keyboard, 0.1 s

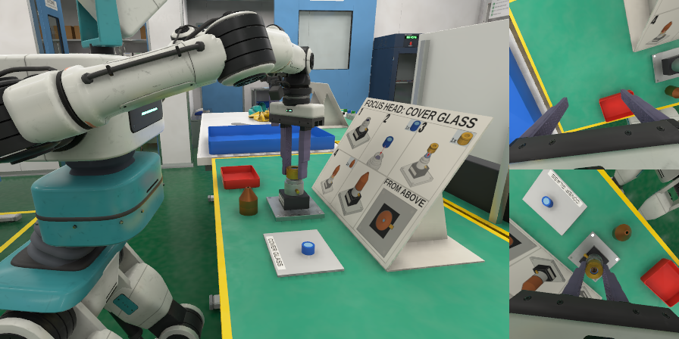R 95 238 759, 0 100 0, -70 0 72, 39. L 62 153 1076, 0 100 0, 0 0 -100, 128. Base. Camera 1139, 0 29 96, 100 1 0

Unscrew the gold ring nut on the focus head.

R> q12 x14
